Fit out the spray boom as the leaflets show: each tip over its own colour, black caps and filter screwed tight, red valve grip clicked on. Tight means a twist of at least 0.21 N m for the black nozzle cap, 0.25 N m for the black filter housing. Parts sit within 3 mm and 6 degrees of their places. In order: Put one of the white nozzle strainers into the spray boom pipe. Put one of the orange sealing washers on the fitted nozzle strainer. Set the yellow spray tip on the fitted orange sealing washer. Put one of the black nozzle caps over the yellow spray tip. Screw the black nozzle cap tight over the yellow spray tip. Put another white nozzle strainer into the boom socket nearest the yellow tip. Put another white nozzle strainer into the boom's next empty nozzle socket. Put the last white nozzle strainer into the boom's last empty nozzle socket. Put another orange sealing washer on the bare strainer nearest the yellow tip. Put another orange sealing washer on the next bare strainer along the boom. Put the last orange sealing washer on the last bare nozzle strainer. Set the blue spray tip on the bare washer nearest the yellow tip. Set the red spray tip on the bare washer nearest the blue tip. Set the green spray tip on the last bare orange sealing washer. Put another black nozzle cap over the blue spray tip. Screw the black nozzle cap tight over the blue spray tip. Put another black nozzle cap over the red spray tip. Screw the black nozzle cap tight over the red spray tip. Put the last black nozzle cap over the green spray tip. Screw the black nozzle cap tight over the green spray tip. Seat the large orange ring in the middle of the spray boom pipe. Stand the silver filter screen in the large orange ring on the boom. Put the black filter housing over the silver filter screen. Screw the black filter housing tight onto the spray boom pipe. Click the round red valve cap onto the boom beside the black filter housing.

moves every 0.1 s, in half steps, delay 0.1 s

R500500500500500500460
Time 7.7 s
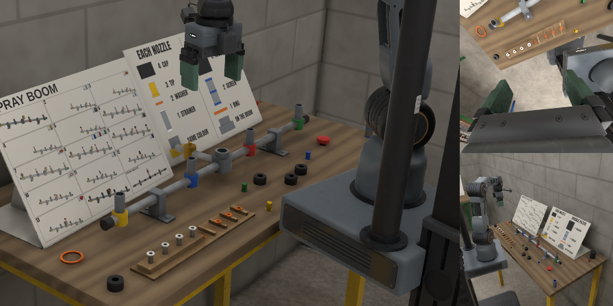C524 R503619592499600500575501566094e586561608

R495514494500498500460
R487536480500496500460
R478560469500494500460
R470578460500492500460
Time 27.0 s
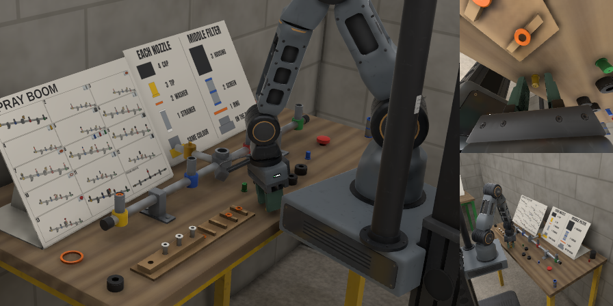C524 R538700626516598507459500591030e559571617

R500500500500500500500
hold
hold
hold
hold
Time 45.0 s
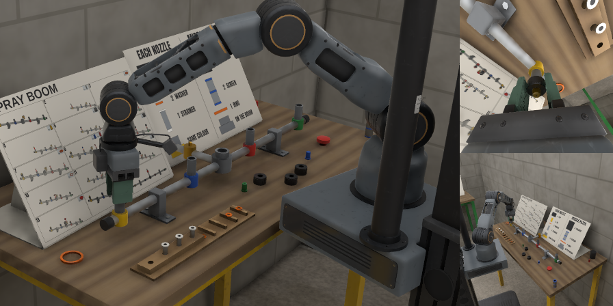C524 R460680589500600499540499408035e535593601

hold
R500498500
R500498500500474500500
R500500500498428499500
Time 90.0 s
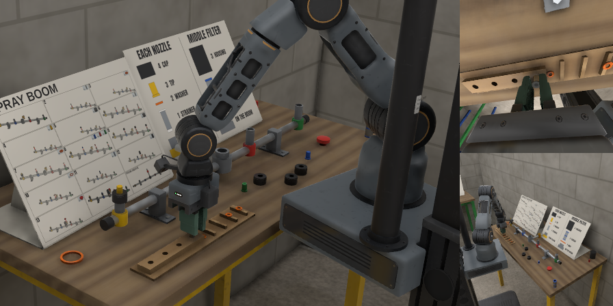C524 R497694585500600500559500581014e549579598

hold
R500496500
R500472500
R502448504
R514438528
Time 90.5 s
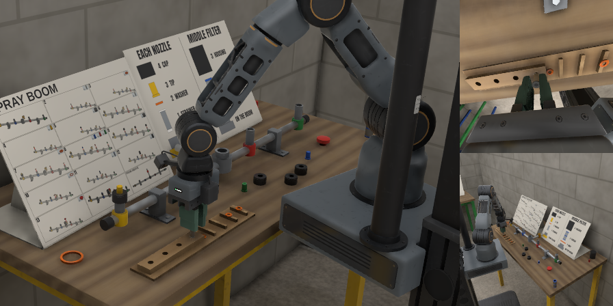C524 R497690585500600500559500581014e550578598

R525448556
R536464582
R543480597
R545488601
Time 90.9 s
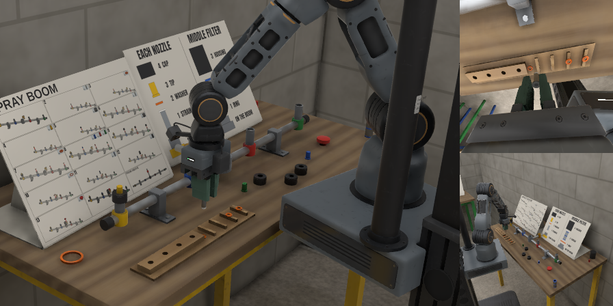C524 R503680598500600500559501581014e560570604

R546488602
R546488602
R546488602
R546488602
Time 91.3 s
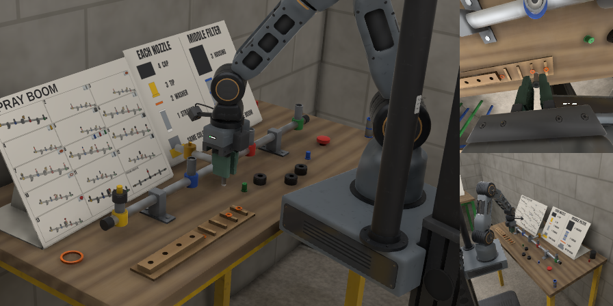C524 R513678620500600500559501581014e569566613

R545488603
R545488604
R546490602
R546488602
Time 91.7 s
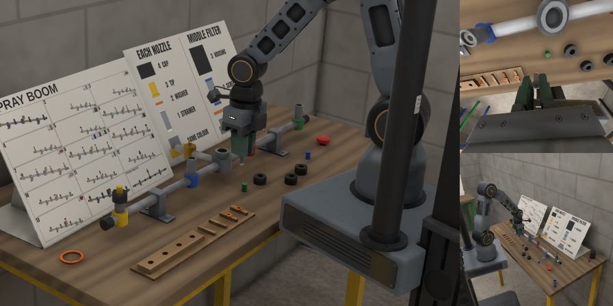C524 R523675642500600500559500581014e576564619

R545488604500500500500
R545488604
R547490605501500498500
R547488605
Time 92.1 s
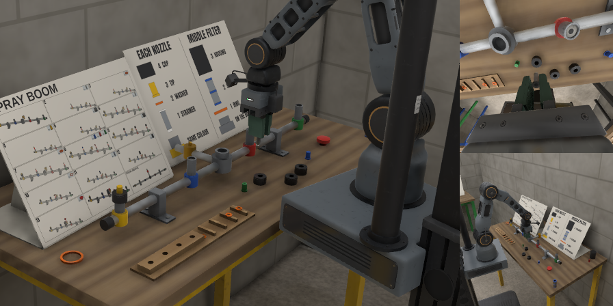C524 R533672664499600499559501581014e580564624

R545488604
R547488605
R547490605
R545490604
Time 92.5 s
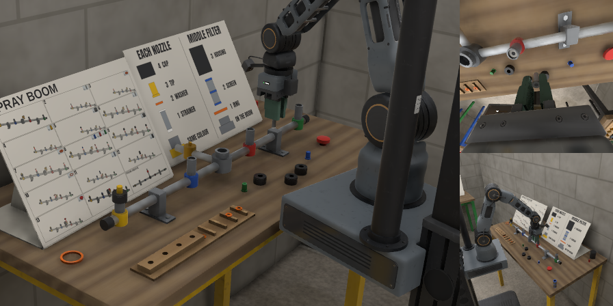C524 R543670686500600500559500581014e581566632

R545490604
R545488604
R545488606500500500500
R545490604
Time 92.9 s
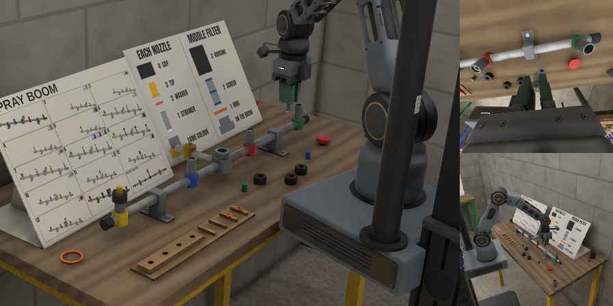C524 R553667709500600500559500581014e582570643

R544494598
R533508577
R520520550
R509518524
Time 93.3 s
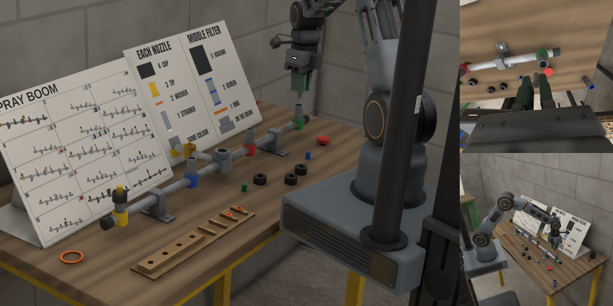C524 R561667727500600499559501581014e583577655

hold
hold
hold
R500500500
hold
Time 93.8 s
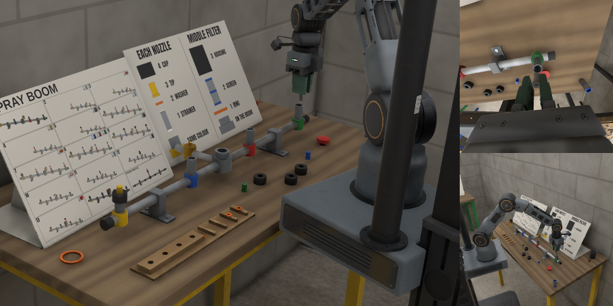C524 R562669729500600500559500581014e583579658

hold
R498510506
R496522509
R497530508
R499532502
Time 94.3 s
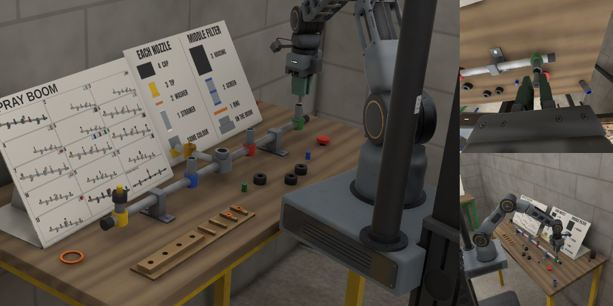C524 R561671730500600500559500581014e583580659

R501532498
R500530500
R500518500
R500506500
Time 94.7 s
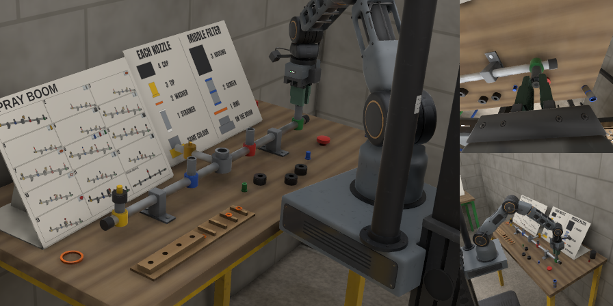C524 R561678730500600500559500581014e582583662

R500504500
hold
R500504500500500500511
hold
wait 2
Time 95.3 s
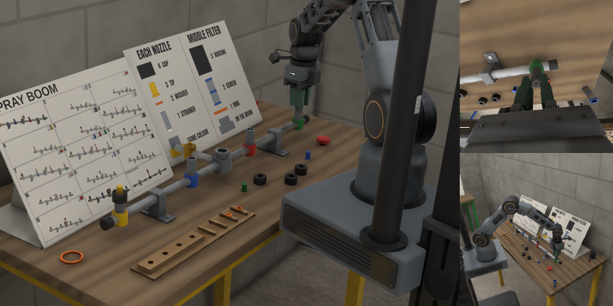C524 R561678730500600500559500581020e582583662

hold
hold
R502496504
R502490504
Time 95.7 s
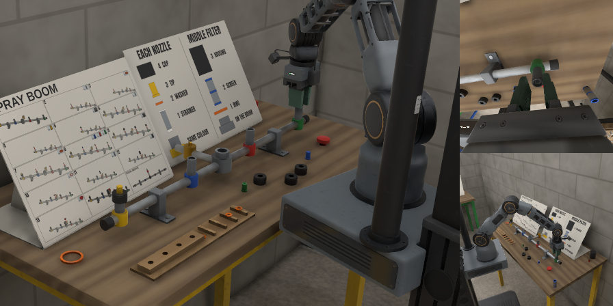C524 R561678730500600500559500581025e582583662

R502490501
hold
hold
hold
R500500500500500500484
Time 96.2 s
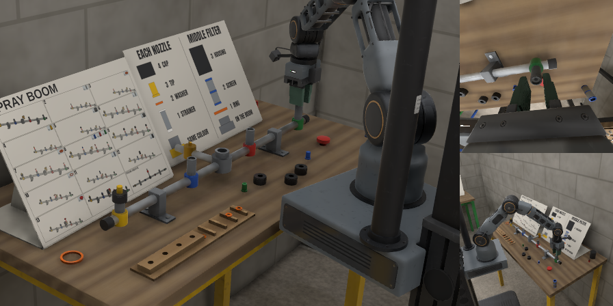C524 R561677730500600500559500581025e582582662

hold
hold
hold
hold
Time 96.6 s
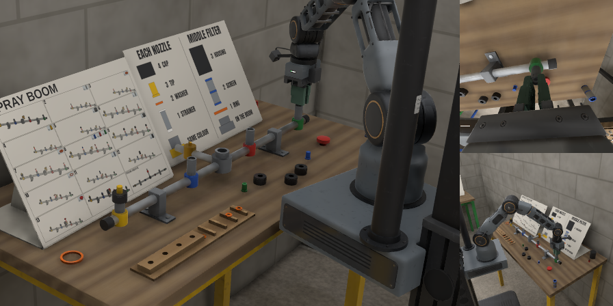C524 R561677730500600500559500581008e582582662

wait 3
R500502500
R500506500
R500508500
R500506500
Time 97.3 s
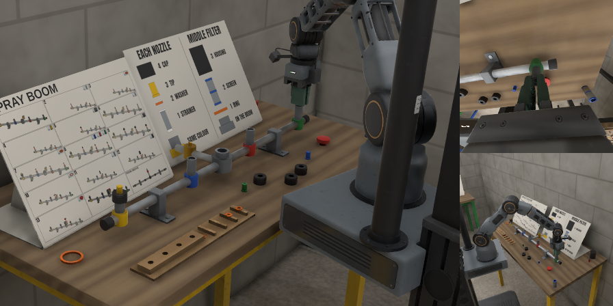C524 R561678730500600500559500581008e582582662

R499502502
hold
R497500500
R498500499
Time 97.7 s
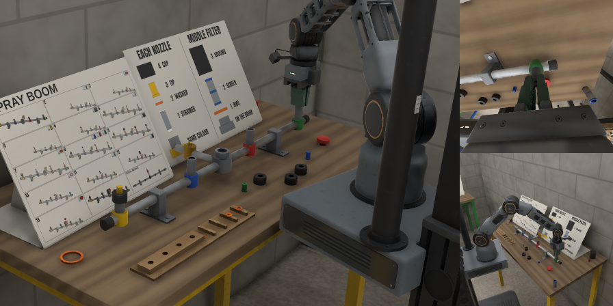C524 R561678730500600500559500581008e582583662

R500500497
R502500497
hold
R503500500
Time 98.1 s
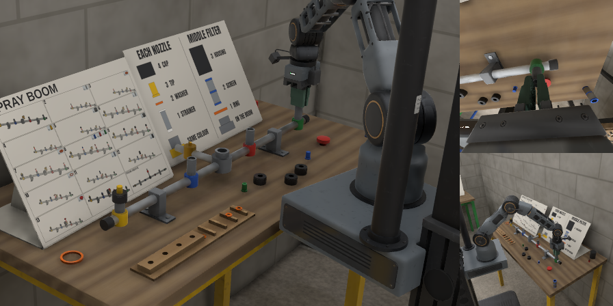C524 R561678730500600500559500581008e582583662

R503500502
hold
R500500503
R498500503
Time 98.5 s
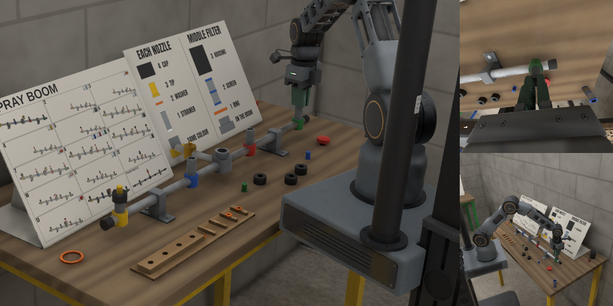C524 R562678730500600500559500581008e582583662

R496500502
hold
R498500499
R501500498
R501496498
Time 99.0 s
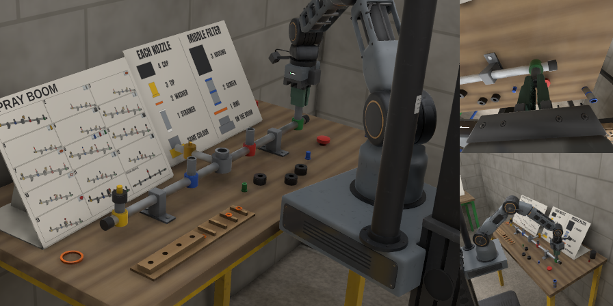C524 R561678730500600500559500581008e582583662

R501492498
hold
hold
hold
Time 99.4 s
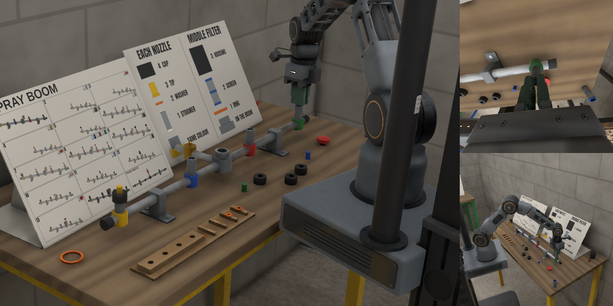C524 R561677730500600500559500581008e582582662

R500500500500500500517
hold
hold
hold
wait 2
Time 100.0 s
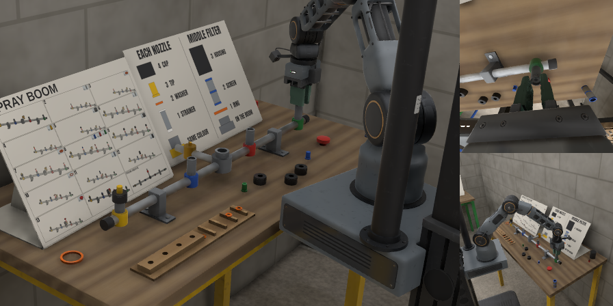C524 R561677730500600500559500581021e582582662

hold
hold
R496478492500500500504
R491460478
R481472446
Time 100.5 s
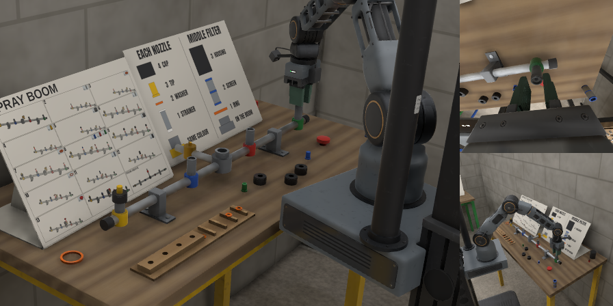C524 R561675730500600500559500581025e582581661

R468498419
R463512405
R463516402
R465516404
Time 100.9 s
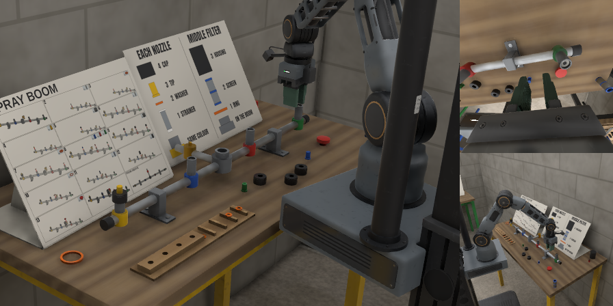C524 R555673714500600501559500581025e581574651

R463514402
R463514402
R465516404
R463516402
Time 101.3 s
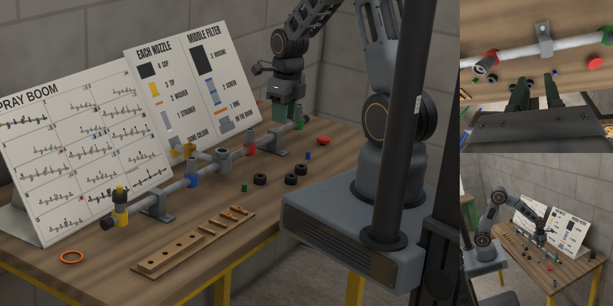C524 R547676693500600501559499581029e579569640

R463514402
R463514402
R463516405
R462516404
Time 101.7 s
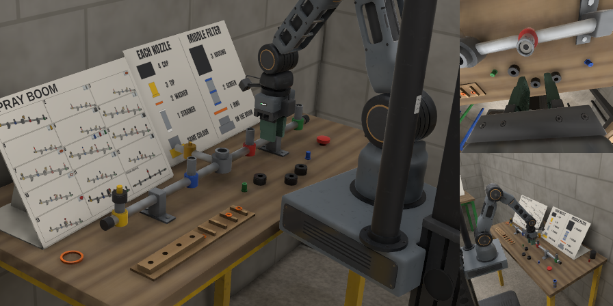C524 R539680672500600501559500581029e577566632

R462516404
R463516405
R462516404
R462514404
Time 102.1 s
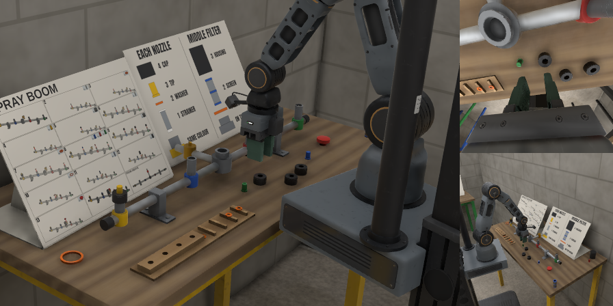C524 R531684651500600501559500581029e574566625

R462514404
R462516404
R460518403
R460516403500500500500
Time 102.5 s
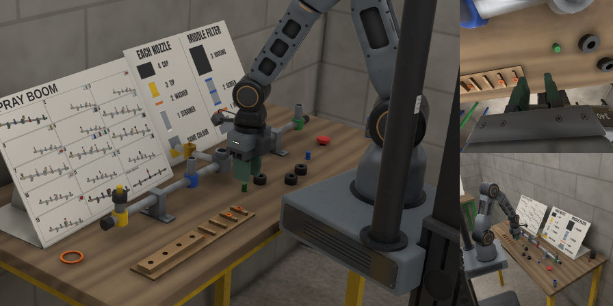C524 R523687630500600500559500581029e569567618

R464518408
R473530435
R483540462
R494528485
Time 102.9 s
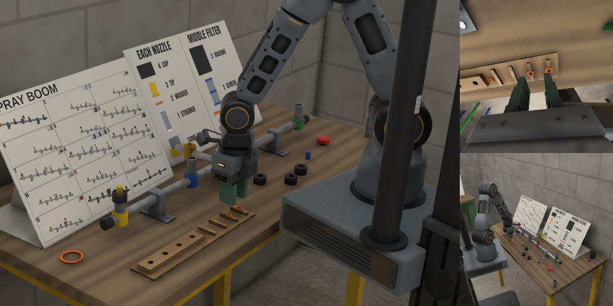C524 R516692612500600501559499581029e561570611

R498510496
hold
hold
hold
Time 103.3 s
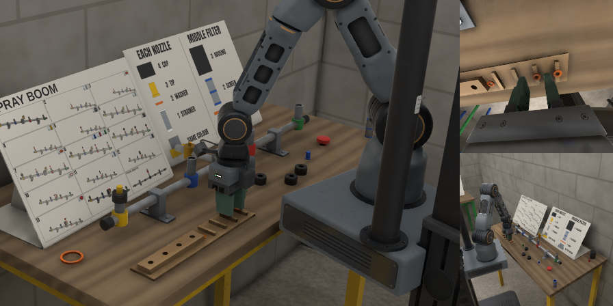C524 R516695610500600500559500581029e557572610

hold
hold
R499512502
R498524503
R498518503
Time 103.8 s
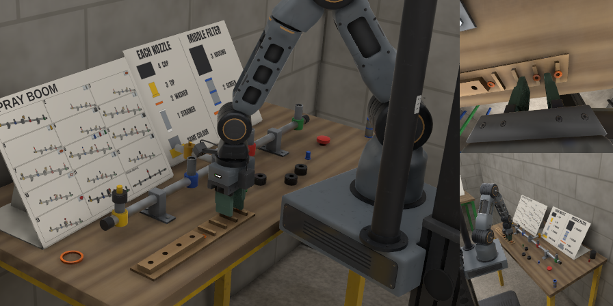C524 R516696610500600500559500581029e556572610

hold
hold
R502500501500500500482
hold
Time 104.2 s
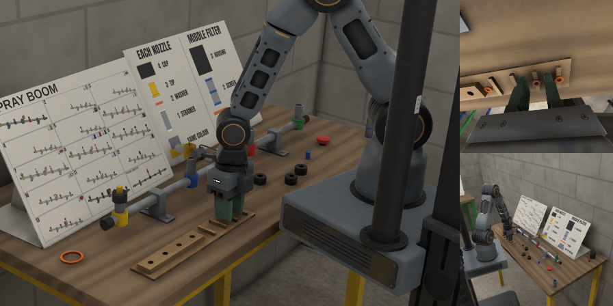C524 R515699610500600500559500581029e554574610

hold
hold
hold
hold
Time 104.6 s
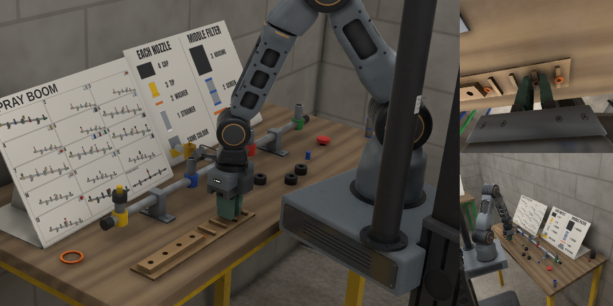C524 R515699610500600500559500581014e554574610

hold
R500500500500500500496
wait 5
R500478500
R499452502
R494434508
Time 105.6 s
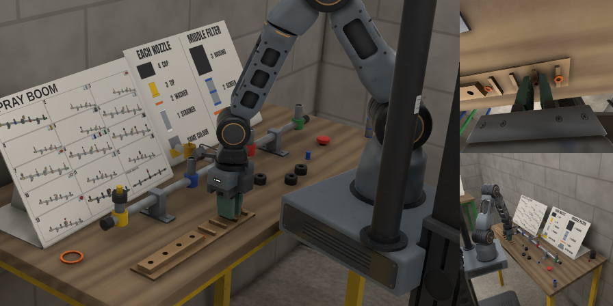C524 R515697610500600500559500581014e556573610

R484428518
R470434533
R459444549
R449458562
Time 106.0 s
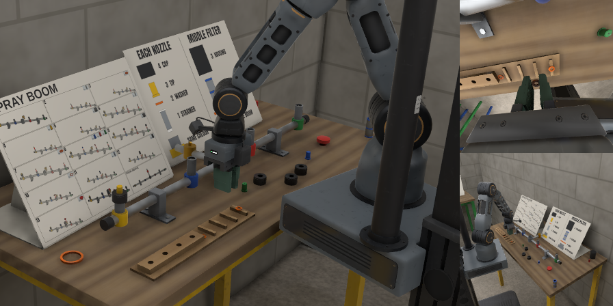C524 R512682614500600500559500581014e566567612

R441466569
R440472570
R444476568
R458494553
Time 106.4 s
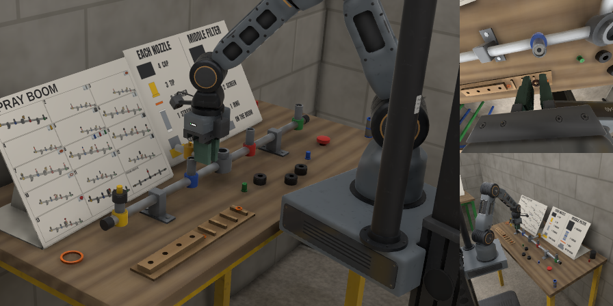C524 R500674628500600500559500581014e563569616

R473512532
R488514513
hold
hold
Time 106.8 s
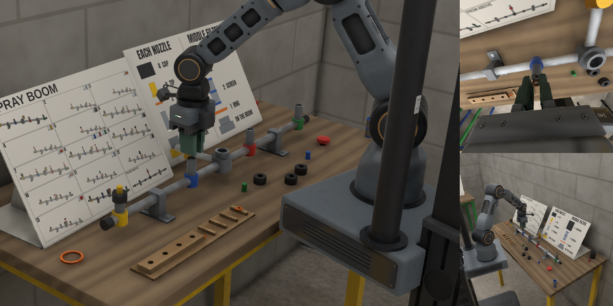C524 R494675636500600500559500581014e558572620

hold
hold
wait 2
R502508501
R502516501
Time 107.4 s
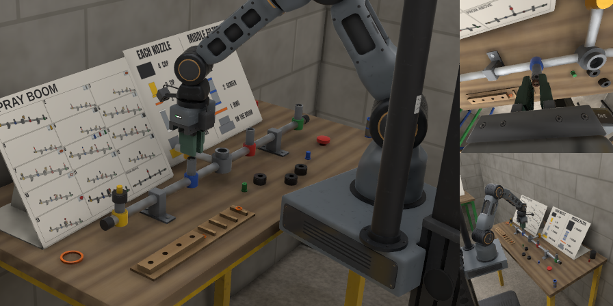C524 R494675636500600500559500581014e558572620

R502518501
R501514498
R501508498
R500502500
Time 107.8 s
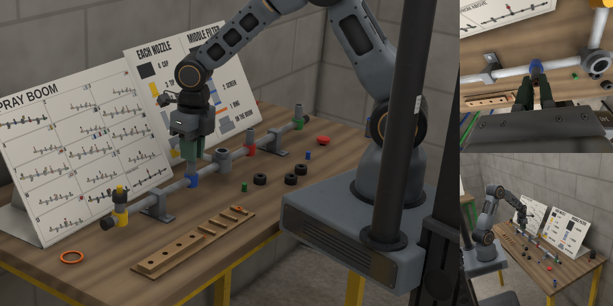C524 R494678636500600500559500581014e556573620

hold
hold
R500500500500500500511
hold
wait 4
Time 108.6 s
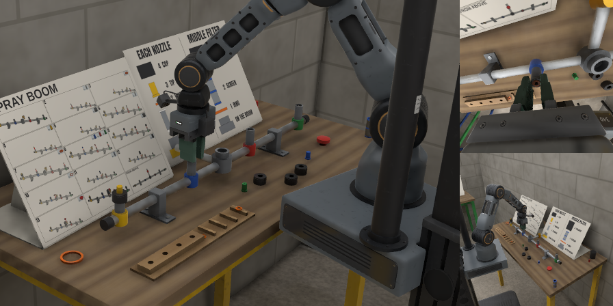C524 R494678636500600500559500581021e556573620

hold
hold
R500480500
R500458500
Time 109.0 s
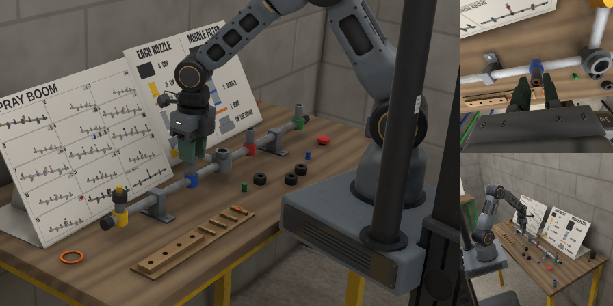C524 R494678636500600500559500581025e556573620

R500442500
R499436502
R499440502
R500452500
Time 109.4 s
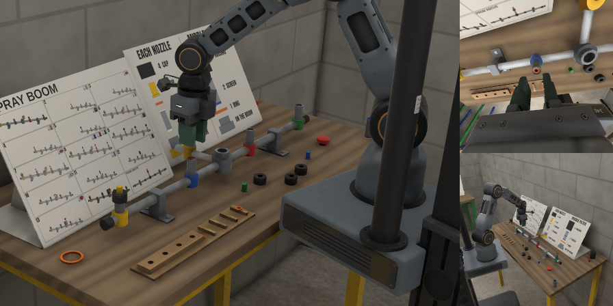C524 R494667636500600500559500581025e562570619

R500476500
R500492500
hold
hold
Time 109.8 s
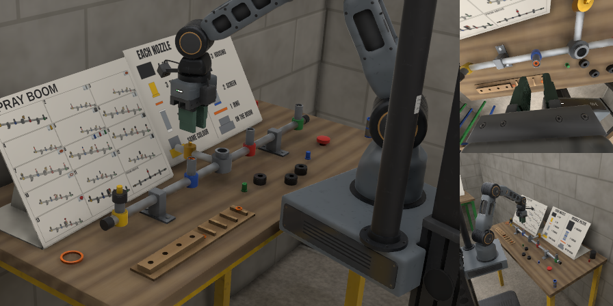C524 R494660636500600500559500581025e565568618

B501500505
B505500519
B511500538
B515501552
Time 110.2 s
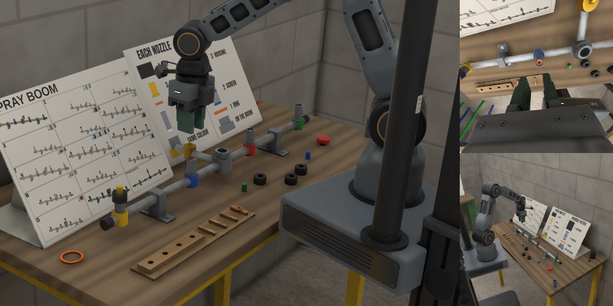C524 R492660633500600500556500583025e564568618

R498500499 B517501557
R500500497 B516501554
B512500541
B507500524
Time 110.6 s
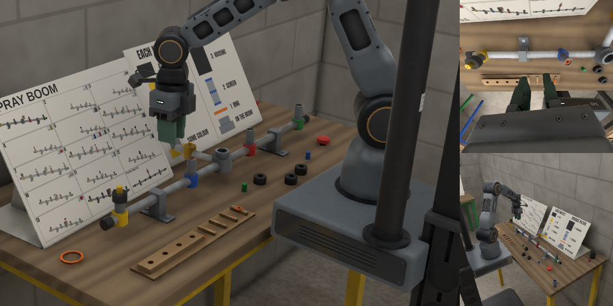C524 R483661619500600500542500591025e556568615

R501498502
R500500503
R500500503
hold
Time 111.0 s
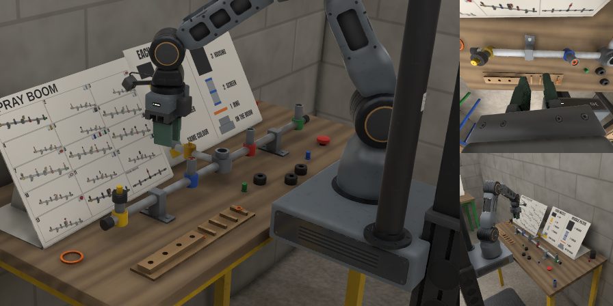C524 R481661616500600500539500592025e555568614

hold
hold
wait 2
R500510500e500510500
R500526500e500526500
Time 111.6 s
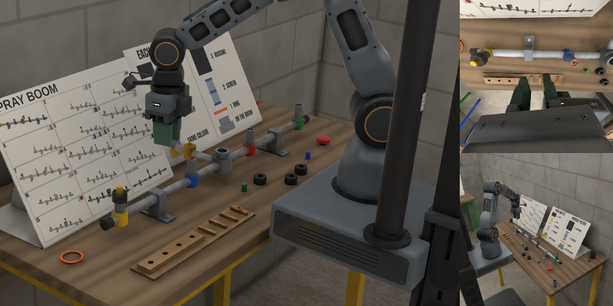C524 R481661617500600500540500592025e555568615

R500542500e500540500
R500550500e497546500
R500552500e496546501
R500546500e497542500
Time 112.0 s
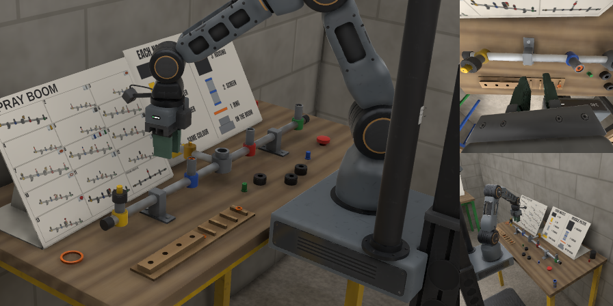C524 R481669617500600500540500592025e554576615

R500538500e503540500
R500522500e507534499
hold
hold
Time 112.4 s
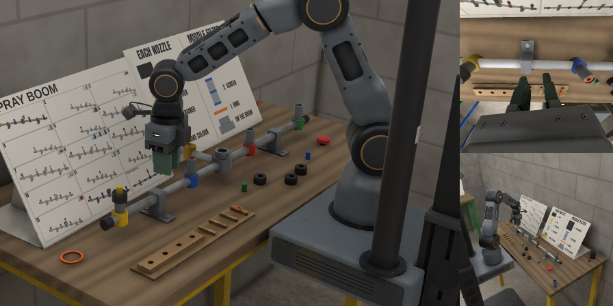C524 R481677616500600500540500592025e554585615

hold
hold
hold
R525508502500504500504
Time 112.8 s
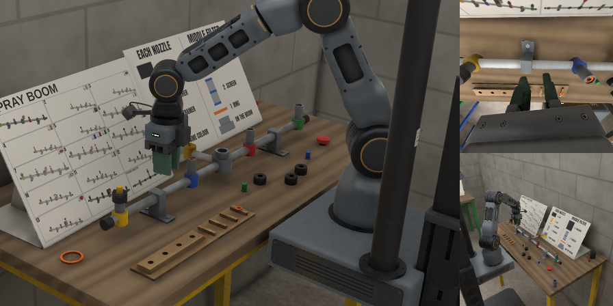C524 R481677616500600500540500592025e555585615

R551518501500508500500
R575524502500512500500
R589530503500514500500
R596530505500516500500
